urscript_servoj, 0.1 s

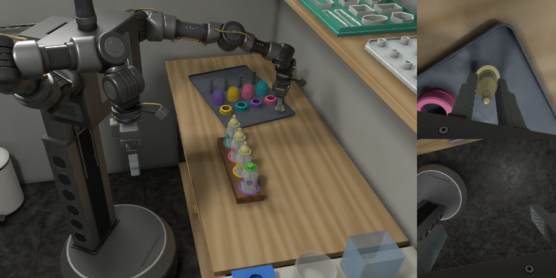R joints 155 48 -135 126 -74 36 -55, 394 -361 1179, 0 1 -100, 53 -85 0, 110. L joints 82 32 -134 27 -57 38 -83, 615 555 829, 0 0 -100, -4 -100 0, 25. Torso joints 762. Base. Camera 854 -1061 1855, -27 75 -61, 94 35 1
servoj([2.7026, 0.8325, -2.3555, 2.2009, -1.2881, 0.6362, -0.9647]) # right
rq_move(0) # right
servoj([1.4365, 0.5507, -2.3386, 0.4625, -0.9940, 0.6567, -1.4462]) # left
rq_move(198) # left
set_torso([0.762])
set_base([0.000, 0.000, 0.0000])

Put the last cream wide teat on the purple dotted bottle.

servoj([2.7025, 0.8331, -2.3560, 2.2005, -1.2883, 0.6359, -0.9657]) # right
servoj([1.5065, 0.6036, -2.2266, 0.6217, -1.0789, 0.5114, -1.4397]) # left
rq_move(206) # left
set_base([0.000, 0.000, -0.0003])
